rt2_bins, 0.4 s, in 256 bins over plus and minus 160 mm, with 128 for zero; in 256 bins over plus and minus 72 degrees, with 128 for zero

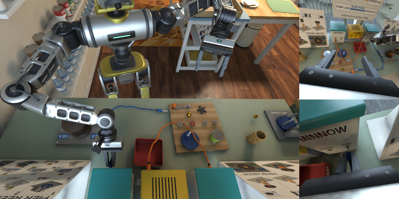R 543 -171 71, 59 -17 -79, -27 -96 0, 14. L 379 283 328, 67 -47 -57, -57 -82 0, 80. Base. Camera 691 -63 742, -51 18 -84, 29 96 3

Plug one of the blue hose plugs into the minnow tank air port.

0 146 123 128 128 128 128 254 128 128 128 128 128 128 69 128 128 128
